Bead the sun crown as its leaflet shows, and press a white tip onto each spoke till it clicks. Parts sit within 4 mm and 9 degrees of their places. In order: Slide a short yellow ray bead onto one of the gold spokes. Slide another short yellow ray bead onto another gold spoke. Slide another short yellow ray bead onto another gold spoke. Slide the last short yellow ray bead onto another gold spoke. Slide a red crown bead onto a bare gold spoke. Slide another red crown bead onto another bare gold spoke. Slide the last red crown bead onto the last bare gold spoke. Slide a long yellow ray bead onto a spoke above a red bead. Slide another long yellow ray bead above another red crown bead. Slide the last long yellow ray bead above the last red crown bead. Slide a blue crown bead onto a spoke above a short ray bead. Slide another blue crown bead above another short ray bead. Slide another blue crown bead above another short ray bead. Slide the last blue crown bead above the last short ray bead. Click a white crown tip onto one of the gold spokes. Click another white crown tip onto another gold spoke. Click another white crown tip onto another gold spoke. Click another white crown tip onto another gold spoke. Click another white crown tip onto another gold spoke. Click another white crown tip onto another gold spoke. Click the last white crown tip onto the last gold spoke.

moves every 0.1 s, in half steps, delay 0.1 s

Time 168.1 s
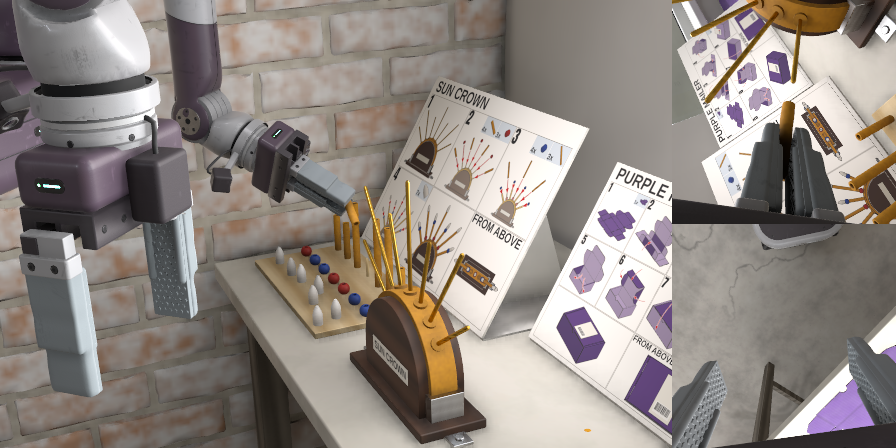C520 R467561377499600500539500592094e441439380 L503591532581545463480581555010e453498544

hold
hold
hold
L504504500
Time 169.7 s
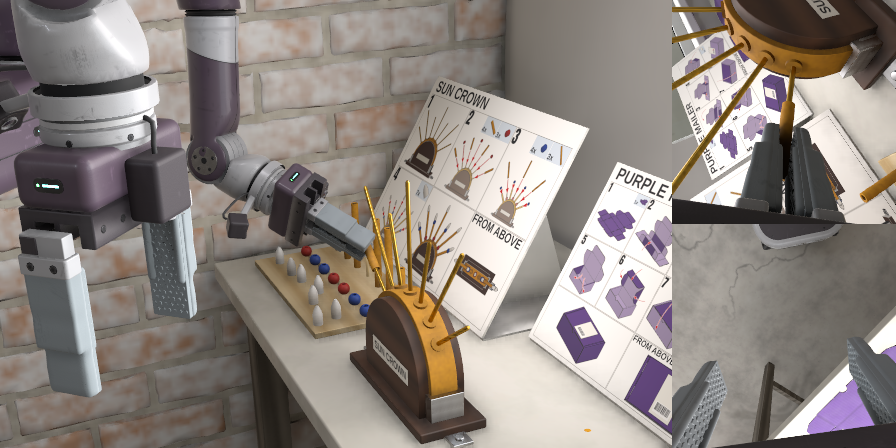C520 R467561377499600500539500592094e441439380 L509603519581545463480581556010e461509540

L510522469
L507514479
L503508486500500500508
hold
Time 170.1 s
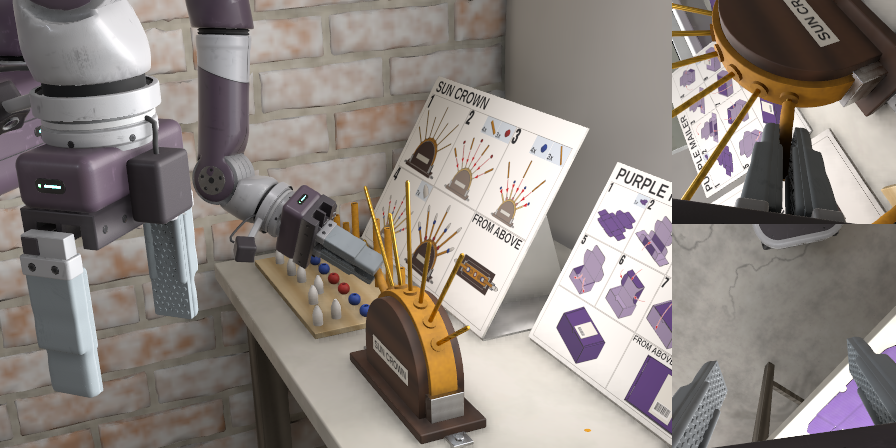C520 R467561377499600500539500592094e441439380 L511607514581545463480581556018e464513538

hold
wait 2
L488496498
L471492496
L446486494
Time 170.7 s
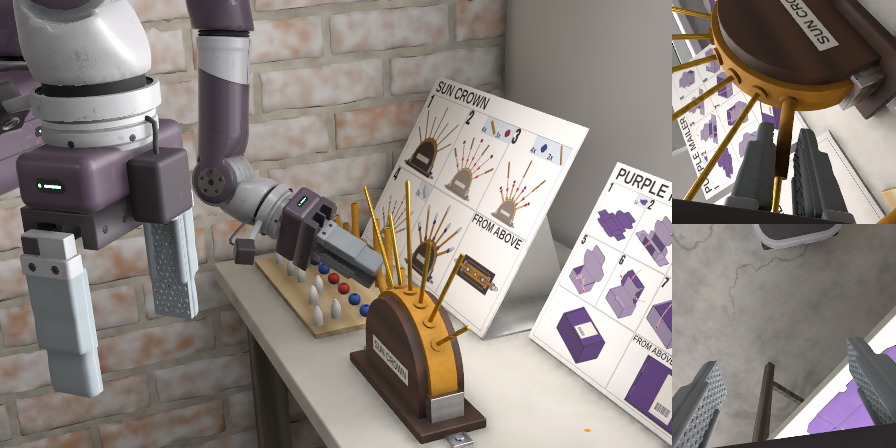C520 R467561377499600500539500592094e441439380 L509607514581545463480581556018e462512539

L432484496502500501500
L451492510513500505500
L481502524527502510500
L501508532533504511500
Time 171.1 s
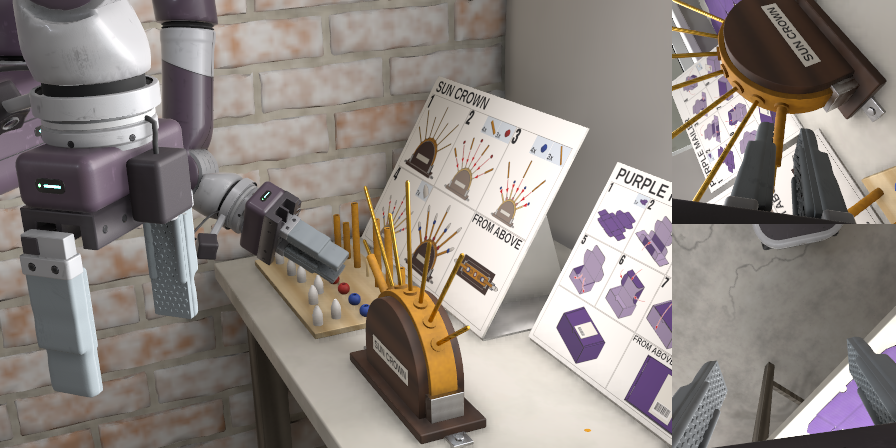C520 R467561377499600500539500592094e441439380 L498605515580550467478576561018e454508541

L513510536535504512500
L516510538536502512500
L514510537536500512503
L514508537535502514500
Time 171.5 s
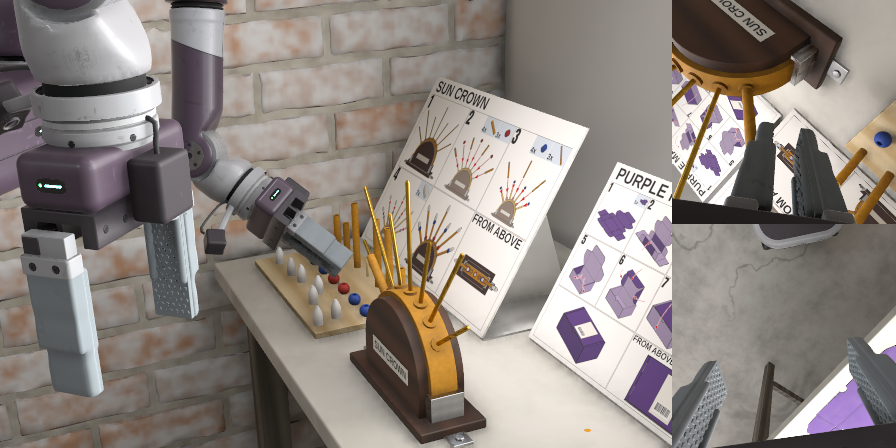C520 R467561377499600500539500592094e441439380 L501607524575563480474556579018e459502539

L513508539535502514500
L515508540535502512500
L515508540535500512500
L514508537536500512500
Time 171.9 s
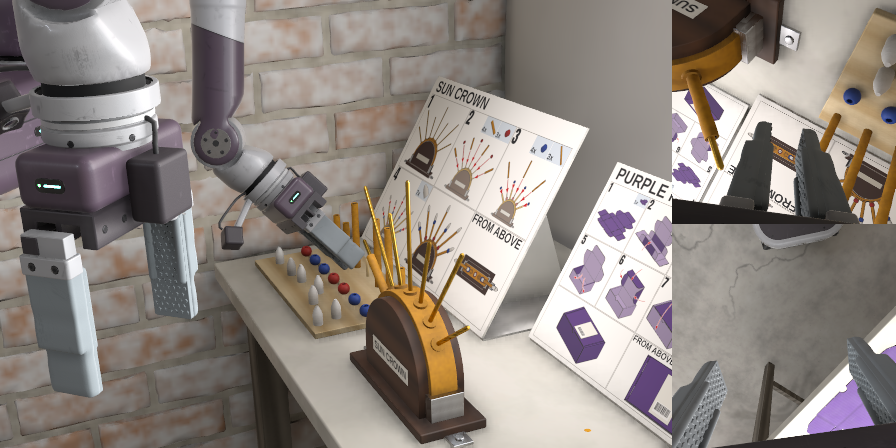C520 R467561377499600500539500592094e441439380 L505610532569573496472531591021e466499534

L515508540536502512500
L521518538533502511500
L529526536527500510500
L526528523515500506500
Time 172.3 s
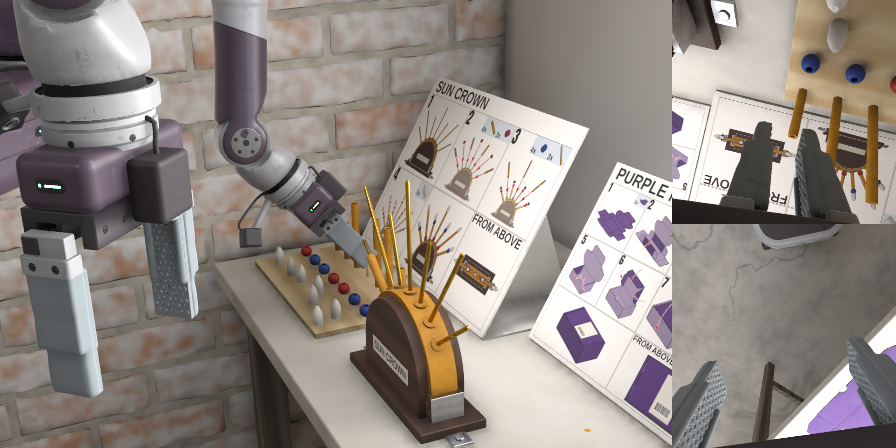C520 R467561377499600500539500592094e441439380 L510613541563576514472505596021e472501529

L519522510508500502500
L510512503
hold
hold
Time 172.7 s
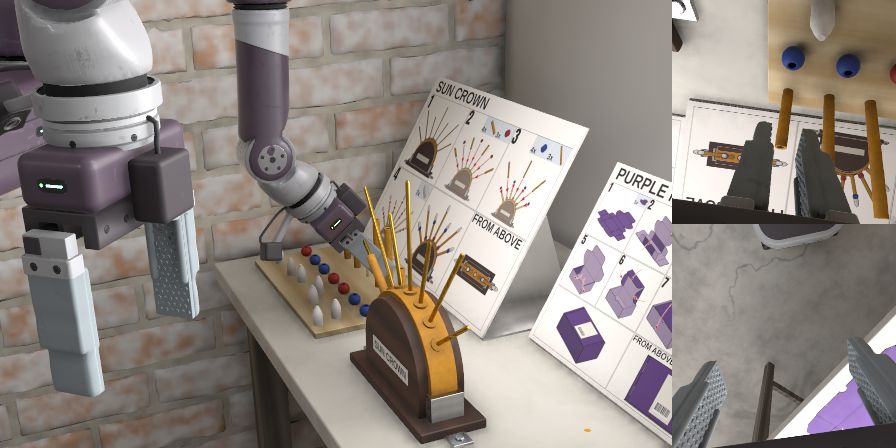C520 R467561377499600500539500592094e441439380 L514617543562577518472500596021e474505528

hold
hold
L508510502
L518520505
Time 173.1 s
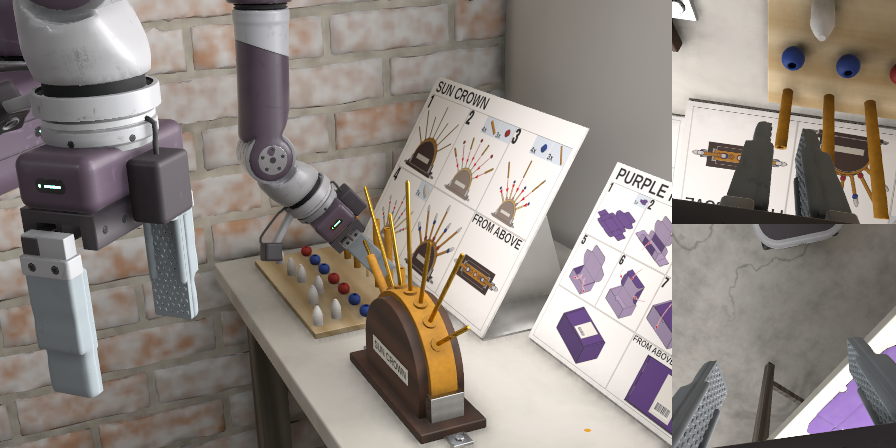C520 R467561377499600500539500592094e441439380 L514617543562577518472500596021e475506528

L521524507
L520524506
L514520503
L510512503
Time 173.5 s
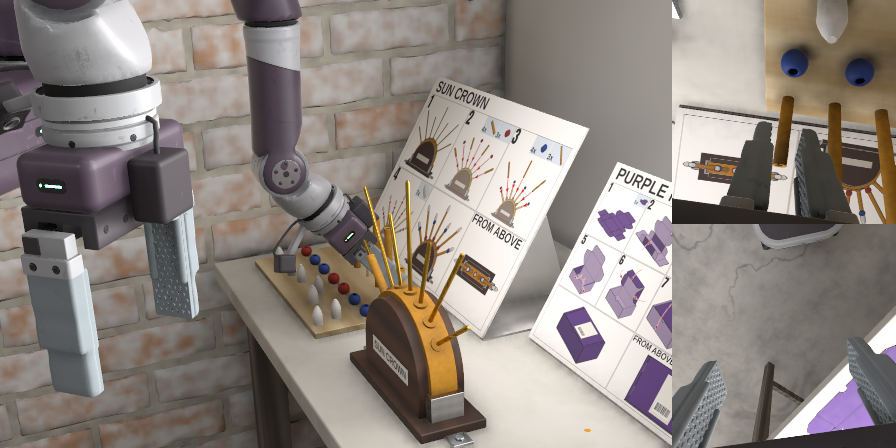C520 R467561377499600500539500592094e441439380 L519623545562577518472500596021e477512527

L504506500
L502502501
L500500500
hold
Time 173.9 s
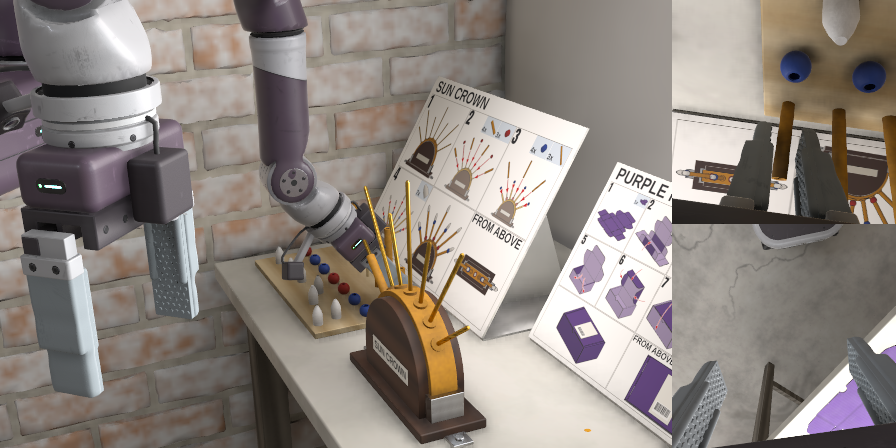C520 R467561377499600500539500592094e441439380 L520625545562577518472500596021e478513526

hold
L498498499500500500487
hold
hold
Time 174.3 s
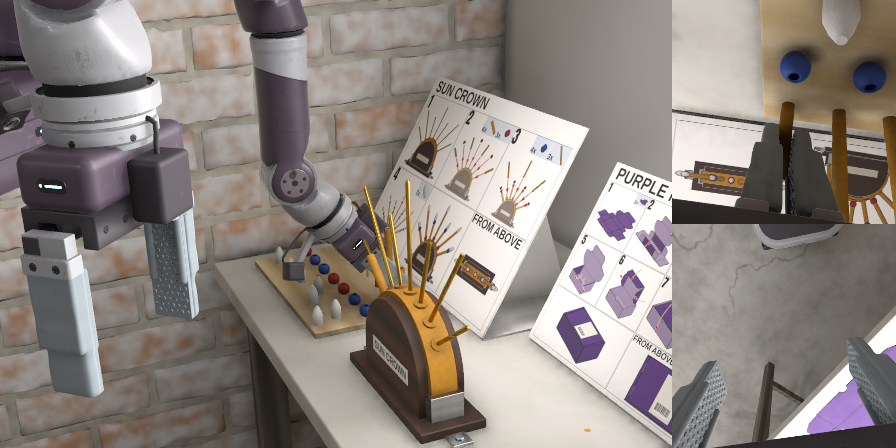C520 R467561377499600500539500592094e441439380 L521625545562577518472500596010e478513526

hold
L498496499501500498497
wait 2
L496488498
L496474498
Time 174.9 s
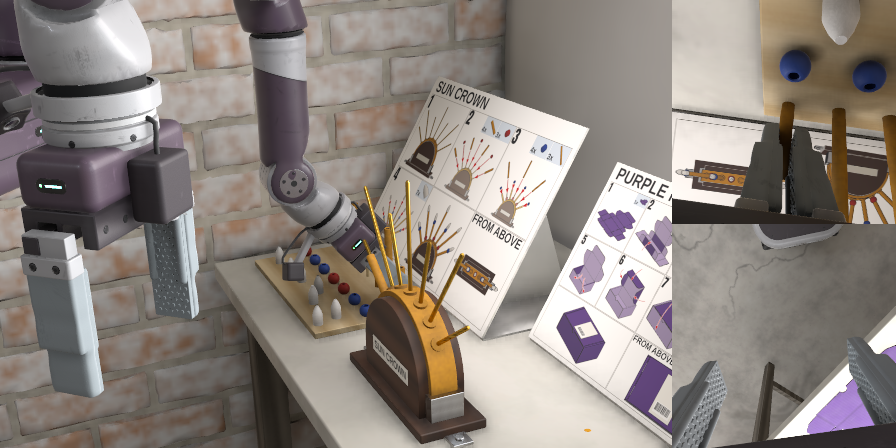C520 R467561377499600500539500592094e441439380 L520625545562576518472500596010e477512526

L498460499
L498450499
L496442498
L493438496498500499500
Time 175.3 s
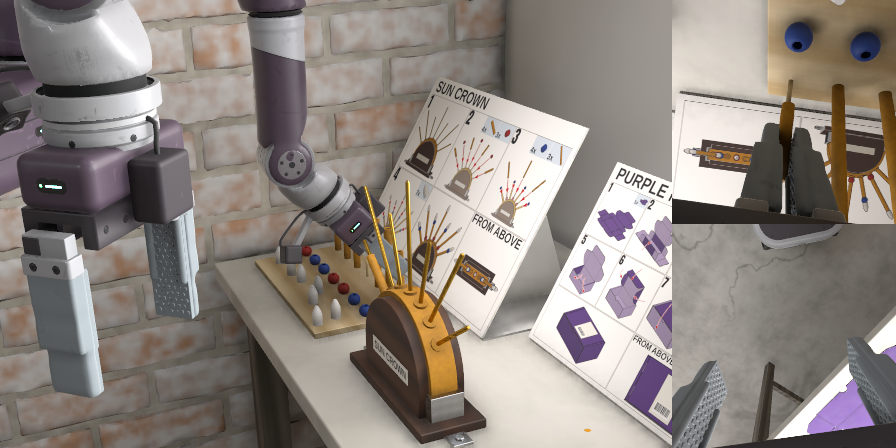C520 R467561377499600500539500592094e441439380 L520616545562576519472500596010e477502527

L479428489
L467420480496500500500
L473410474490498497500
L486406467487498495500
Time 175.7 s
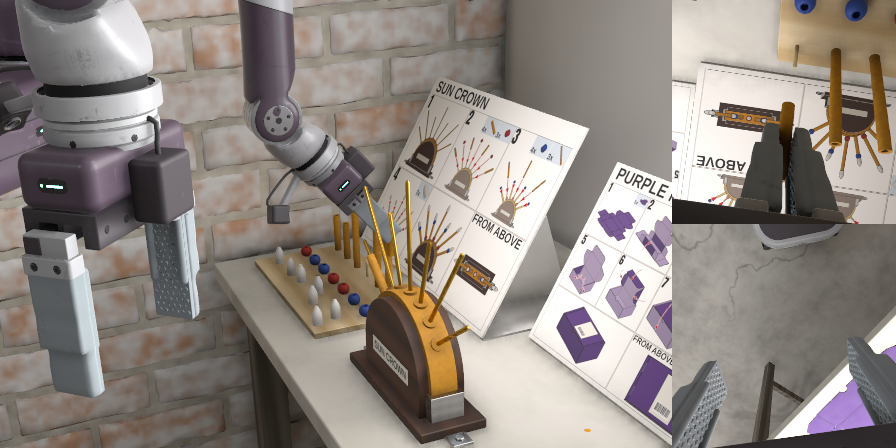C520 R467561377499600500539500592094e441439380 L515600542562577517471502596010e473485526

L496406461485498494500
L498408456483498493500
L499414445483498493500
L499424434482498495500
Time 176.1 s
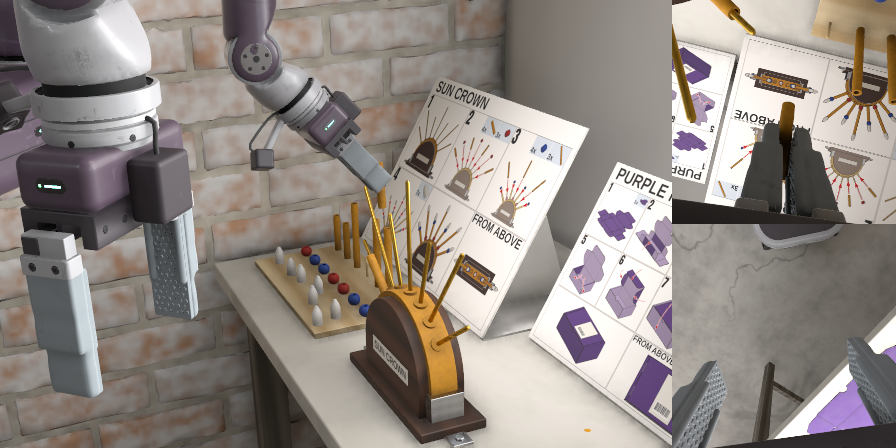C520 R467561377499600500539500592094e441439380 L514580533565576511469513594010e470467519

L497442419480498494500
L497462408483500493500
L498488410485500494500
L500506423488498496500
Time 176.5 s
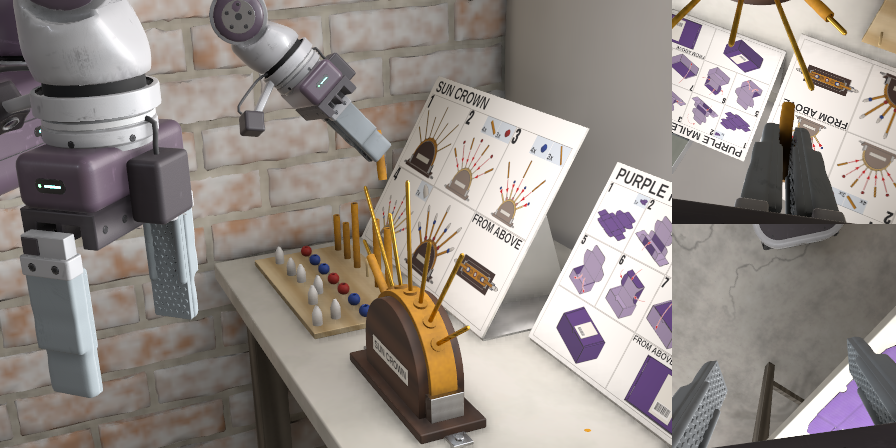C520 R467561377499600500539500592094e441439380 L513570516567574503468526591010e471459511

L500516448493500496500
L498520474
L498512490
hold
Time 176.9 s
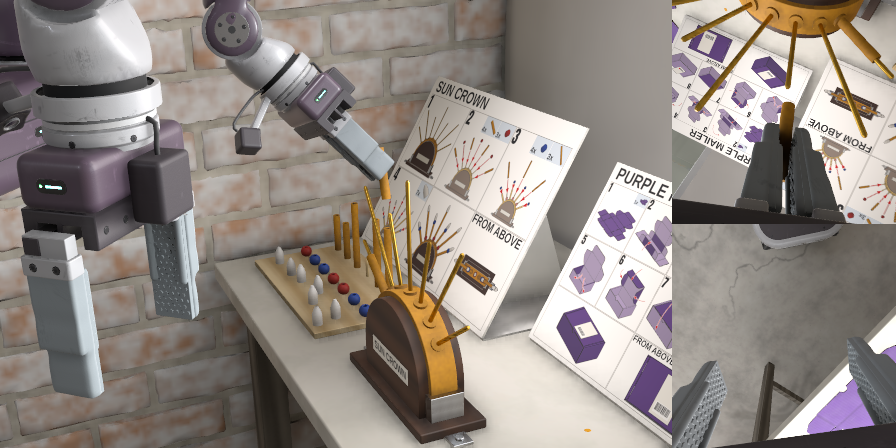C520 R467561377499600500539500592094e441439380 L513574506568573500468530590010e475463509

hold
hold
hold
L500506496
L502512492498500499500
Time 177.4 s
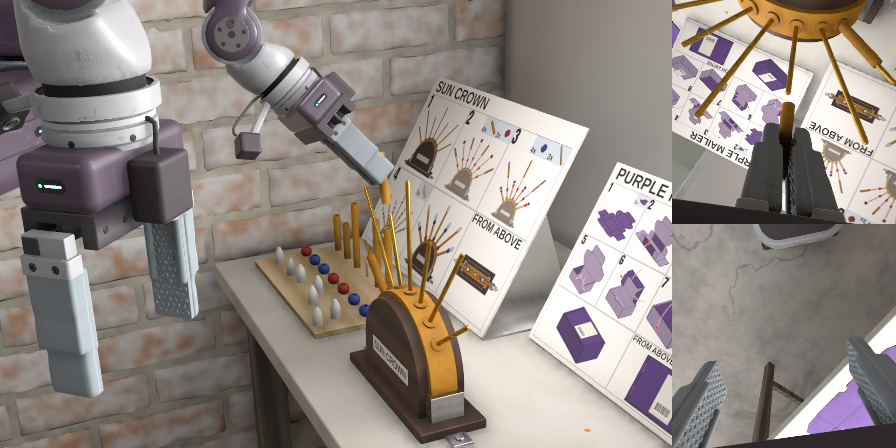C520 R467561377499600500539500592094e441439380 L513574506569573500468530590010e476464509

L502514492
L499514493
L499516493
L498522490
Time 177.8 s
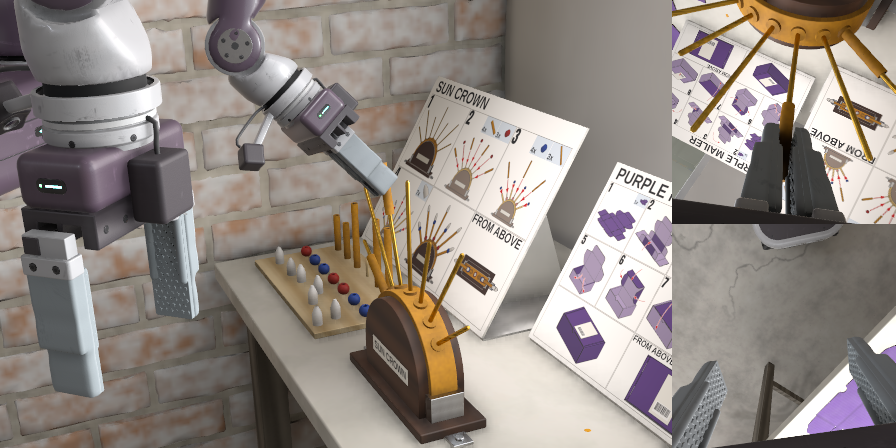C520 R467561377499600500539500592094e441439380 L514577505569573499468531590010e478468509

L500532487
L503540486
L504546484
L502548483
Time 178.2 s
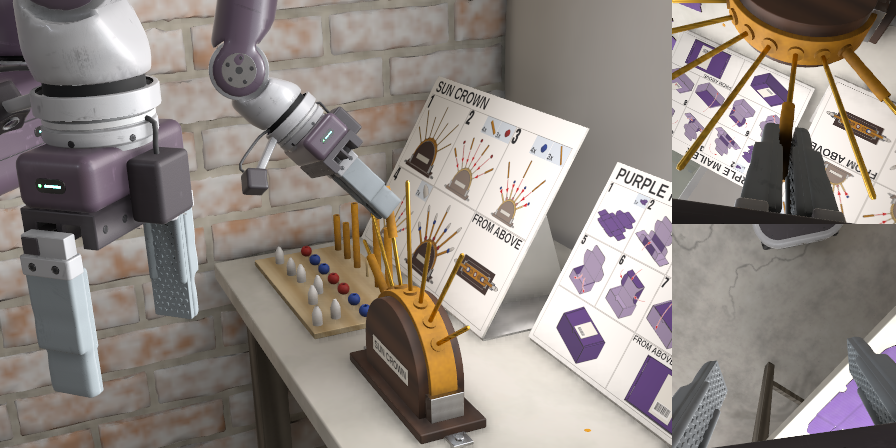C520 R467561377499600500539500592094e441439380 L515585503569573499469531590010e482477509

L501544485
L500534487
L498522490
L498512495502500501508
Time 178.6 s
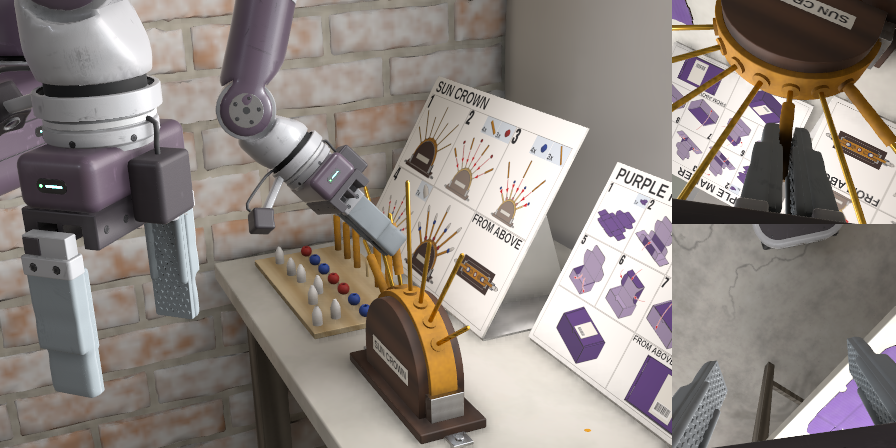C520 R467561377499600500539500592094e441439380 L516595500569573499469531590010e486486507

L497504496
L496500498
hold
hold
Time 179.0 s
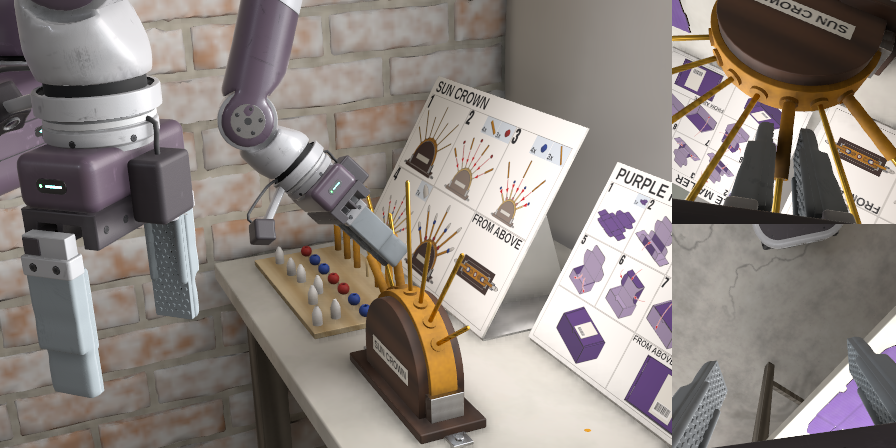C520 R467561377499600500539500592094e441439380 L516596499568573499469531590018e486487507

hold
L487494495
L471488491
L447480488
L434476492500498500500
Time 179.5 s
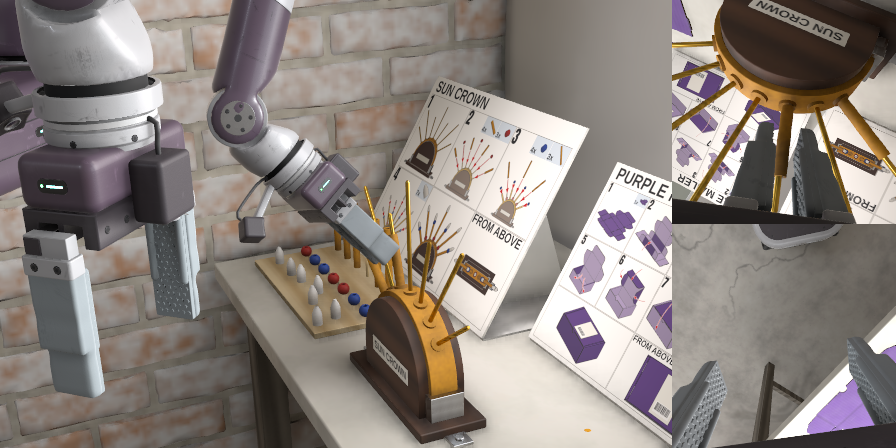C520 R467561377499600500539500592094e441439380 L512595498568573499468530590018e485486507

L442490528504492502500
L462508572507488504500
L476520601509486505500
L483524609508484506500
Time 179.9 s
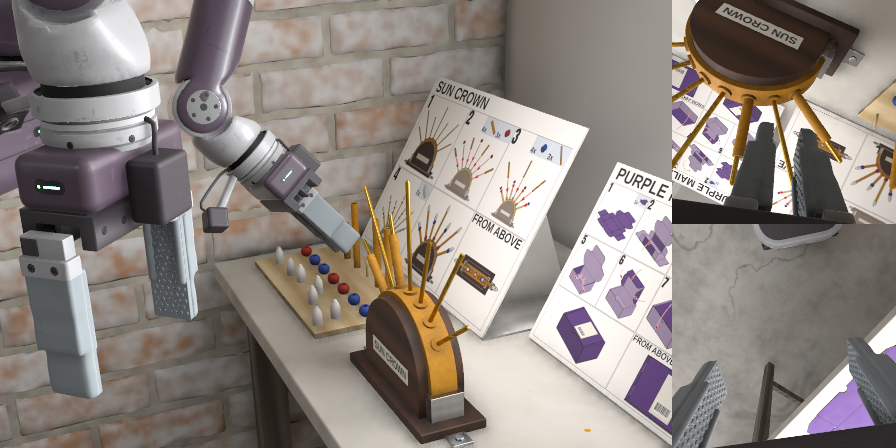C520 R467561377499600500539500592094e441439380 L501595511567574507461526588018e473486520

L485524610508484506500
L488522609510484507503
L488522609511484508500
L487522611511484508500
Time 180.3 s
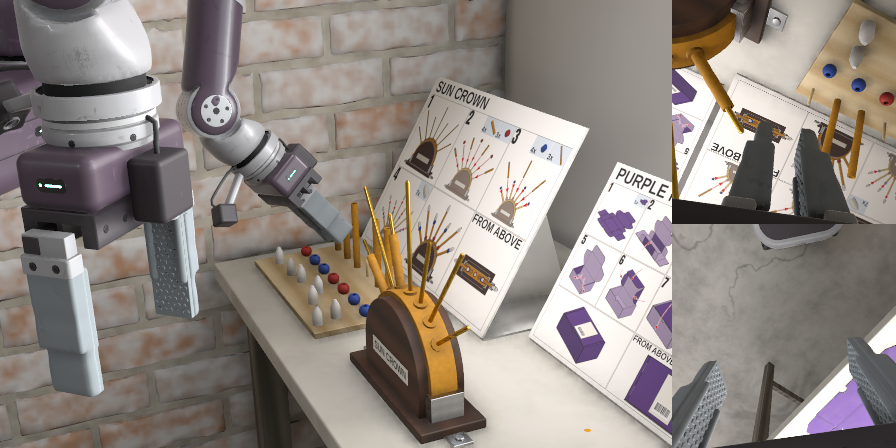C520 R467561377499600500539500592094e441439380 L499600535561576520450518585021e466488528

L487522611511484506500
L487522611511482506500
L485522610510482507500
L485522610510484507500
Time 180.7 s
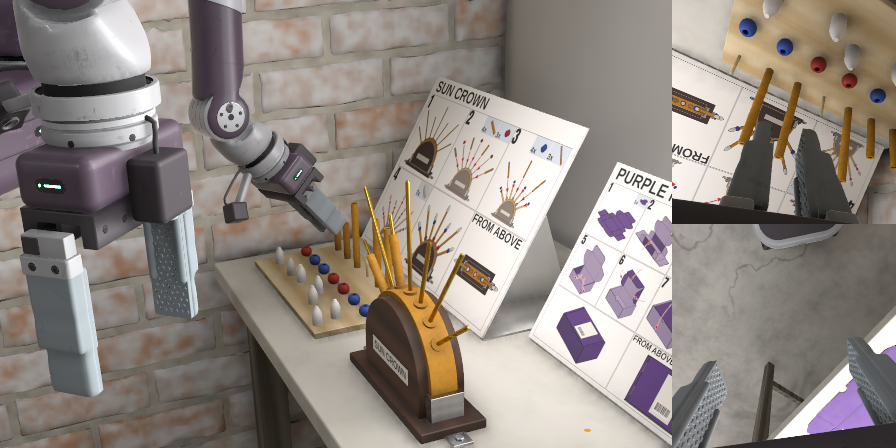C520 R467561377499600500539500592094e441439380 L497606559555577532440511579021e461493534

L485522610510484507500
L487524606510484507500
L497530596510486507500
L504536582509488505500
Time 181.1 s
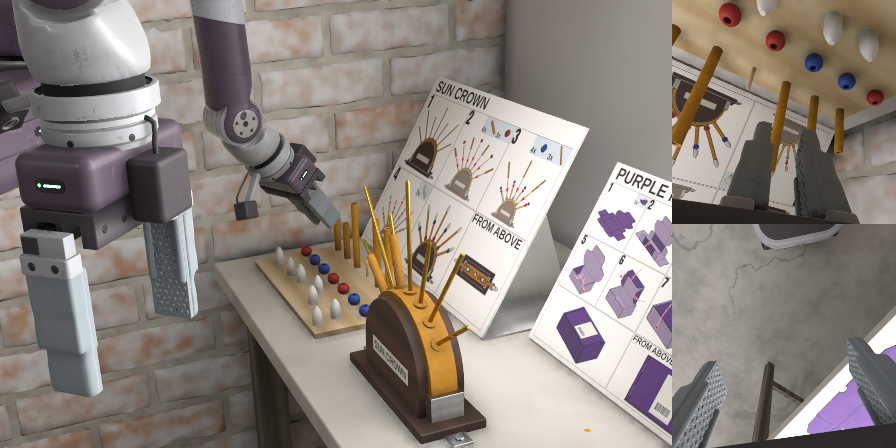C520 R467561377499600500539500592094e441439380 L495612582548577542432503573021e459502539

L509532555505492503500
L510522528
L506508510
L502500501
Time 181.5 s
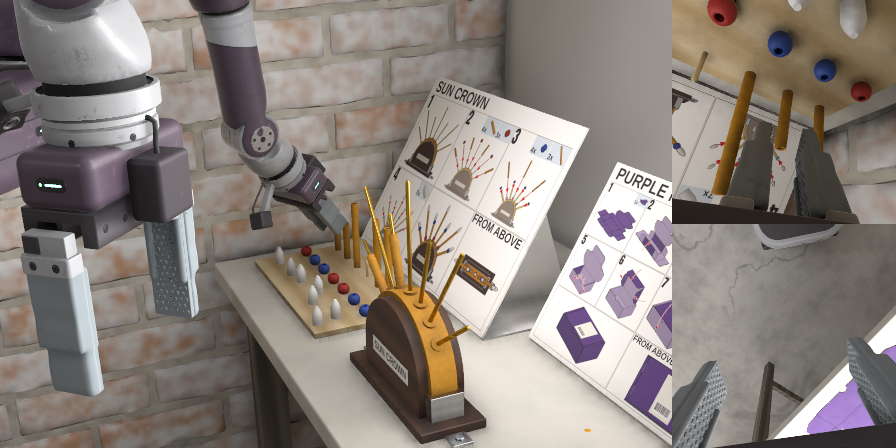C520 R467561377499600500539500592094e441439379 L497617590546577545429500571021e460509540

hold
hold
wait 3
L501498498
hold
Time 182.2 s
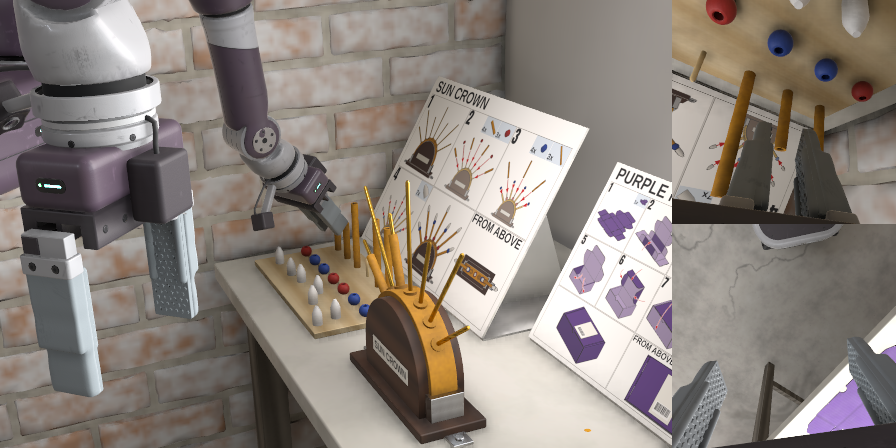C520 R467561377499600500539500592094e441439379 L497617590545577545429500571021e461510539

hold
hold
L504506505
L510516512
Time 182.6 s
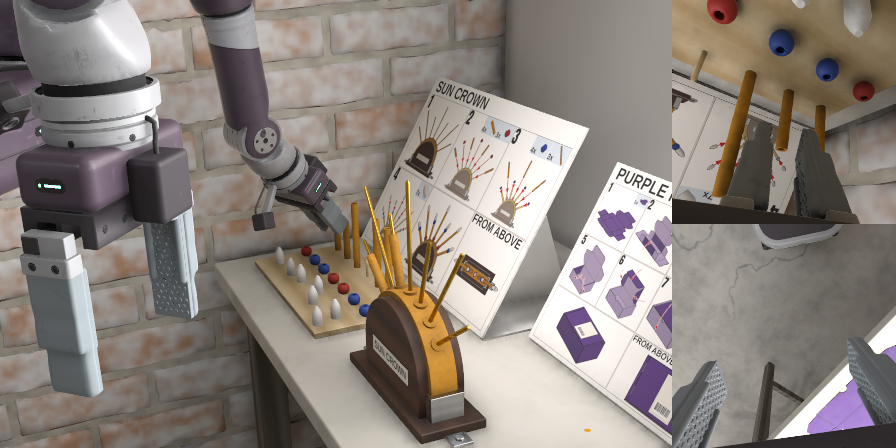C520 R467561377499600500539500592094e441439380 L498618591546577545429500571021e461510539

L511522513
L513522514
L511520510
L507514508
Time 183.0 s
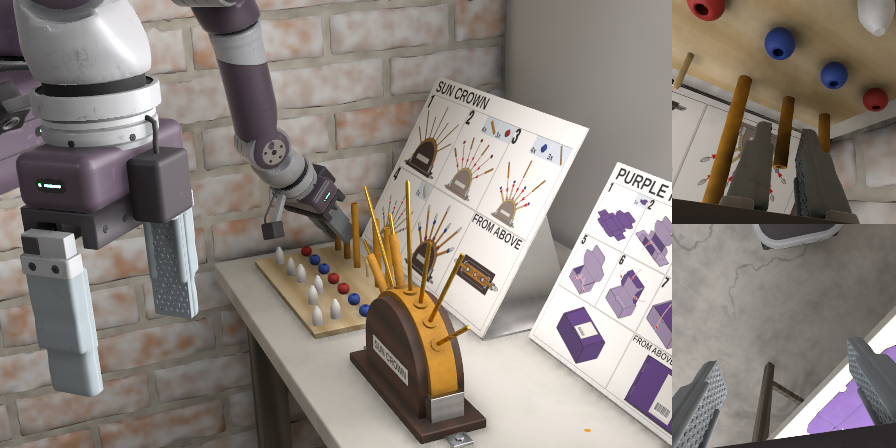C520 R467561377499600500539500592094e441439380 L501623594545577545429500571021e462517539

L504506505
L502502501
hold
hold
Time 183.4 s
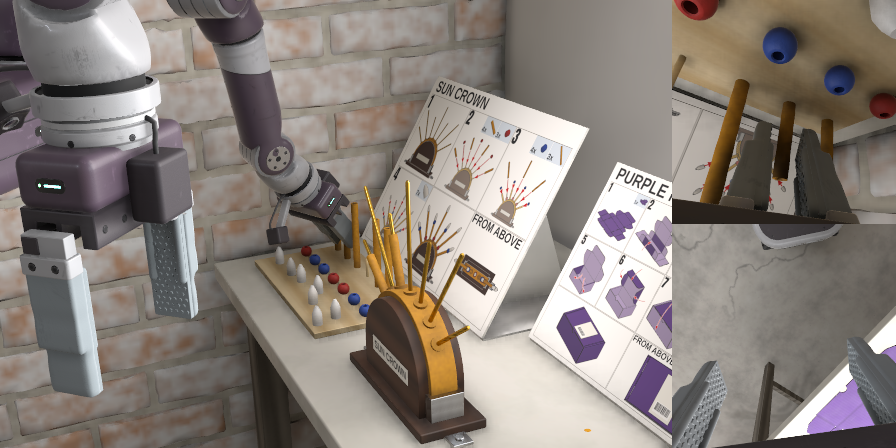C520 R467561377499600500539500592094e441439379 L502625594545577545429500571021e462519539

L498496499501500498487
hold
L498498499
hold
L498498499500500500497
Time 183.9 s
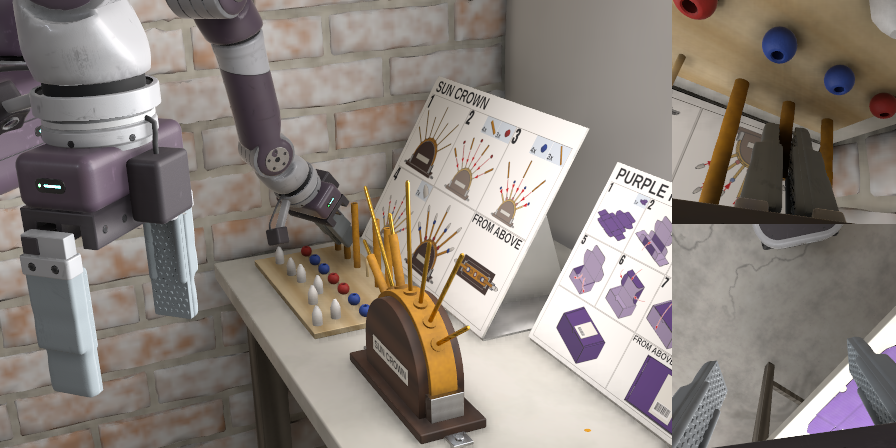C520 R467561377499600500539500592094e441439379 L502624595546576545429501571010e462519539

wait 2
L499486497
L499472497502500501500
L499456497
L499446497
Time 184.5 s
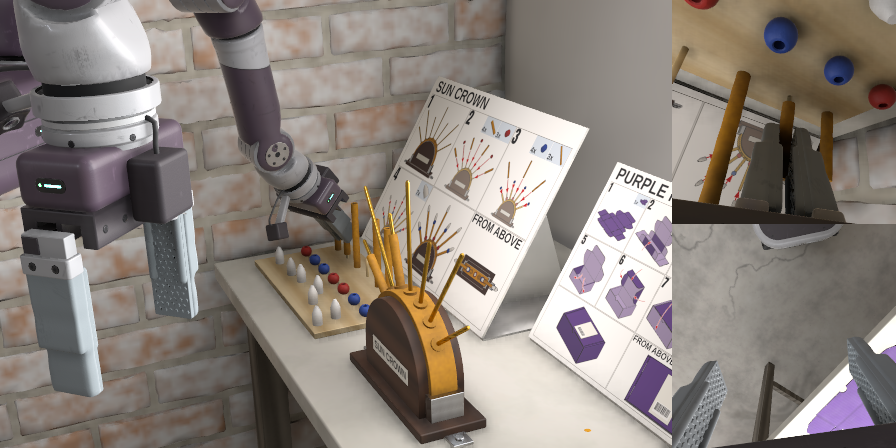C520 R467561377499600500539500592094e441439379 L502621594546576546429500571010e463514539

L496438495
L489434487
L481430463500502500500
L477432436502504501500
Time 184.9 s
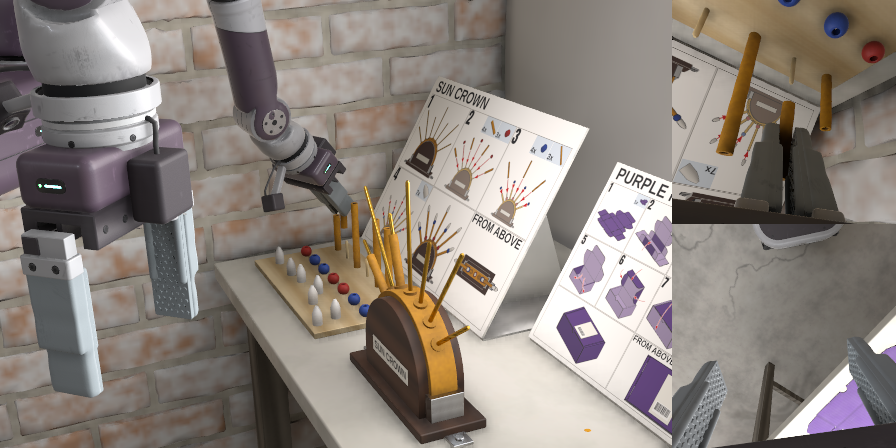C520 R467561377499600500539500592094e441439380 L500607592546576546429499571010e462499539

L485442417504508502500
L495452407504510505500
L502458402504510505500
L502460402505510503500
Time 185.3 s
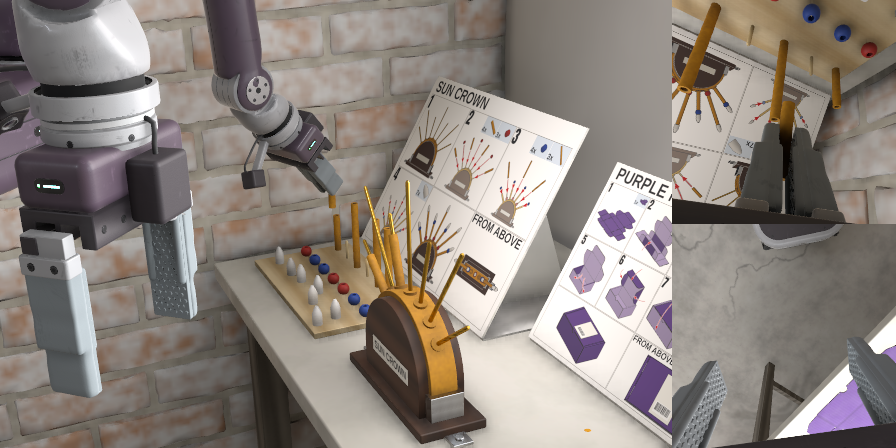C520 R467561377499600500539500592094e441439380 L497596574546576546433495574010e463484531

L502460402505512503500
L503460400504512505500
Re498500499 L503460400506512506500e529460454
L501460401507512504500
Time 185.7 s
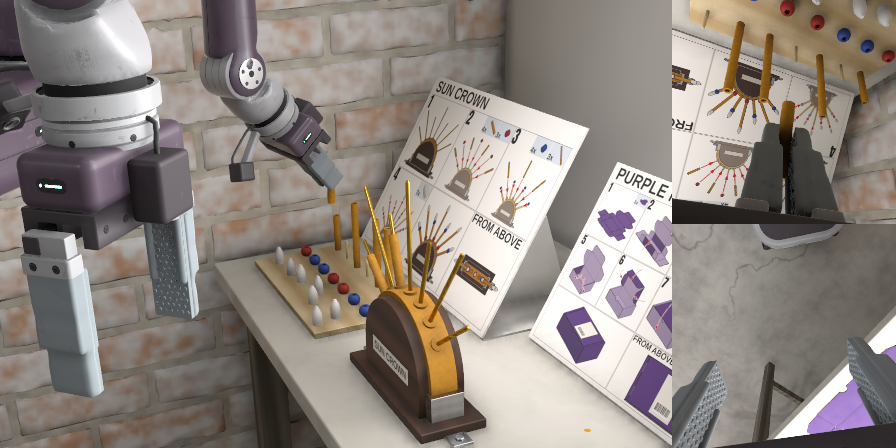C520 R467561377499600500539500592094e441439380 L498587553547575546439490579010e468475521

L502460402505510503500
L502460402505510503500
L505460401505512503500
L509462401507512504500
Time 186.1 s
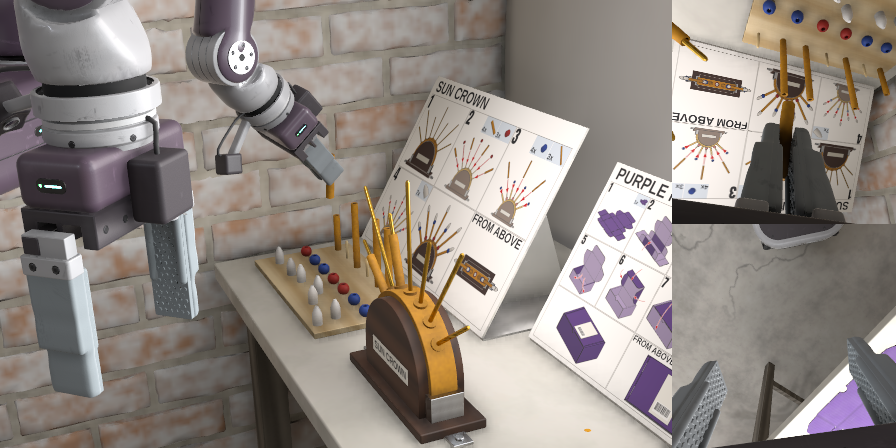C520 R467561377499600500539500592094e441439380 L498580534548575546445485582010e473469510

L517466400507512504500
L526470400507512504500
L535474403507512504500
L543478405505512503500
